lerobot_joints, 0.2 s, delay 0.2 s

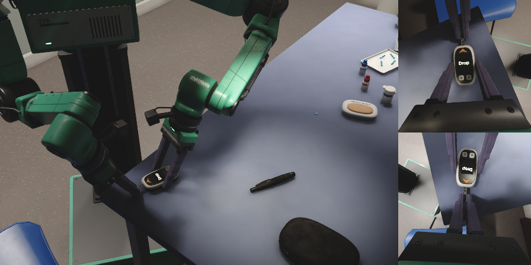R joints 18 -2 -35 100 36 -105 117, 389 55 19, -16 44 -88, 94 34 0, 5. L joints 37 70 -64 113 -101 51 -35, 364 124 16, 15 -41 -90, -94 -34 0, 45. Torso joints 705. Camera 1014 68 706, -74 17 -65, 22 97 -1
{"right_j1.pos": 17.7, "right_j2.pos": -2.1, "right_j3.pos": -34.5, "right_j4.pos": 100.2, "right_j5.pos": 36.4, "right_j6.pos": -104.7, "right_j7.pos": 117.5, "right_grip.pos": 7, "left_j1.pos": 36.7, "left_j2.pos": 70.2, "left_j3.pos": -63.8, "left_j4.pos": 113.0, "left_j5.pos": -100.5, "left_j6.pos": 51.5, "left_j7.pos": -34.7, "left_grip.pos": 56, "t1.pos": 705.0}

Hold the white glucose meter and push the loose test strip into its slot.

{"right_j1.pos": 17.8, "right_j2.pos": -2.2, "right_j3.pos": -34.6, "right_j4.pos": 100.1, "right_j5.pos": 36.4, "right_j6.pos": -104.7, "right_j7.pos": 117.6, "right_grip.pos": 25, "left_j1.pos": 36.6, "left_j2.pos": 69.7, "left_j3.pos": -64.0, "left_j4.pos": 112.2, "left_j5.pos": -100.3, "left_j6.pos": 51.7, "left_j7.pos": -34.9, "left_grip.pos": 49, "t1.pos": 704.8}
